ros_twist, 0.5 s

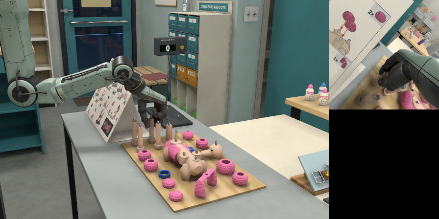R 524 -39 870, 0 0 -100, 96 27 0, 12, tips 20 39 149, 31 69 150, 8 69 150, -13 49 80. Camera 206 -1209 1327, 29 90 -32, 95 -30 0

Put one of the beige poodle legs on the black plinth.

twist: {linear: {x: 0.013, y: 0.010, z: 0.080}, angular: {x: 0.00, y: 0.00, z: 0.09}}
gripper: {position: 0.000}
thumb: {thumb_x: 0.002, thumb_y: 0.014, thumb_z: -0.004}
index: {index_x: -0.001, index_y: -0.006, index_z: -0.002}
middle: {middle_x: -0.001, middle_y: -0.007, middle_z: -0.002}
ring: {ring_x: 0.000, ring_y: 0.000, ring_z: -0.010}
